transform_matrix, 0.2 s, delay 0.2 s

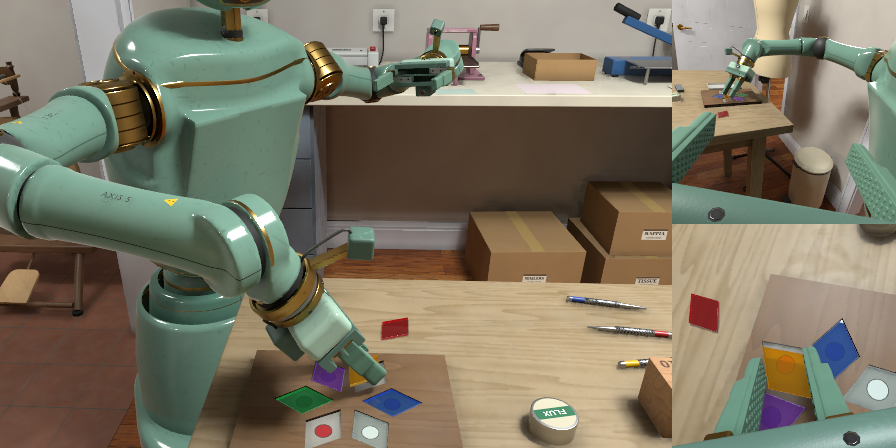R 663 -287 37, 28 53 -80, 88 -47 0, 32. L 372 245 216, 16 -98 -7, -98 -15 -11, 110. Camera 944 -684 425, -57 71 -42, 78 62 -1
right matrix: 0.373 0.884 0.282 0.663 0.705 -0.467 0.534 -0.287 0.604 -0.001 -0.797 0.037; gripper: 0.032
left matrix: -0.099 -0.982 0.159 0.372 -0.087 -0.151 -0.985 0.245 0.991 -0.111 -0.070 0.216; gripper: 0.110

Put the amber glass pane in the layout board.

right matrix: 0.373 0.884 0.281 0.664 0.704 -0.467 0.534 -0.286 0.604 -0.001 -0.797 0.036; gripper: 0.026
left matrix: -0.099 -0.982 0.159 0.372 -0.086 -0.151 -0.985 0.245 0.991 -0.112 -0.070 0.216
